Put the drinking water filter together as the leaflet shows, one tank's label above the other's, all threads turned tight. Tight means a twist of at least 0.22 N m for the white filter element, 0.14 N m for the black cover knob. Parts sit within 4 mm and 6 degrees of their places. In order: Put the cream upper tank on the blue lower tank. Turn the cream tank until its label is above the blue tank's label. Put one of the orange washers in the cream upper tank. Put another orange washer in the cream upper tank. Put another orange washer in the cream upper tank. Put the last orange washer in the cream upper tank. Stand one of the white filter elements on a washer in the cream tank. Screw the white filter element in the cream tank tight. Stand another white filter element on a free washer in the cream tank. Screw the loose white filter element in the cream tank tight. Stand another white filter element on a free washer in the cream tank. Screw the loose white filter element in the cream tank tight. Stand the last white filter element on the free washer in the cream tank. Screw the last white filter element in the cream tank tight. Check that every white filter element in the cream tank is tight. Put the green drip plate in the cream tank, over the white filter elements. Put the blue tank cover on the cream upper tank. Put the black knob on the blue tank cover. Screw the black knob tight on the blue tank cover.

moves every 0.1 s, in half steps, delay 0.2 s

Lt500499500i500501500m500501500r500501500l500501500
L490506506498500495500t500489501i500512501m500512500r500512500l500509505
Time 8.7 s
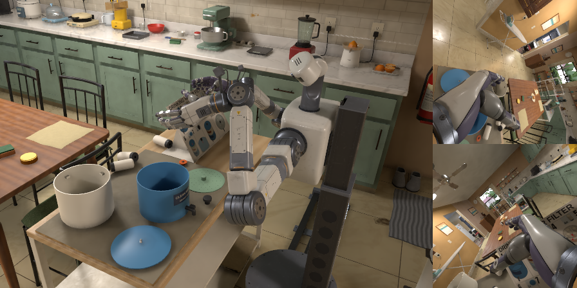C529 R487655668419514443442486580096t515488623i521606624m504606625r487607622l472604602e595710703 L469614520428512568559459569096t515512623i521394624m504394625r487393622l472396602e525665459

L472514515498500487500t500488501i500514501r500512500l500508504
L451528524494502477500t500486501i500513500m500512500r500512500
L436542532490504468500t500488500i500510500m500512500r500512500l501511503
L428554535484504462500t500493500i500503500m500502500r500507500l500505502
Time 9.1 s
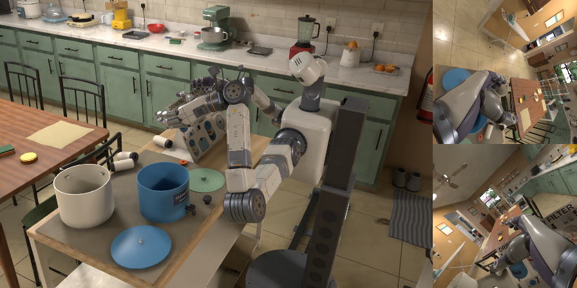C529 R487655668419514443442485580096t515488623i521606624m504606625r487607622l472604602e595710703 L465617523430520569556455570078t515500624i521409625m504406625r487405622l472406607e524661459

L427562532477506461500t501479499i500511500m500506500r500506500l500504501
L430568527469508464500t500494500i500504500m500502500
L436570523466510466500t501480497i500512499m500509499
L439572522461512471500t499508500i500497500m500502500
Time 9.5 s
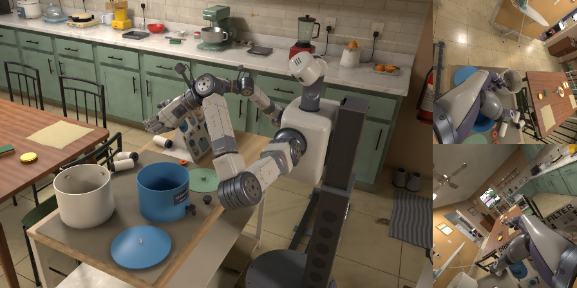C529 R487655668419514443442486580096t515488623i521606624m504606625r487607622l472604602e595710703 L452628528440544567547452574055t516484624i521418625m504412625r488414622l473413610e521653462

L442574521457514473500
L444576521455516479500e464464538
L447576520452516484500e464470540
L449576521449518489500e463476541
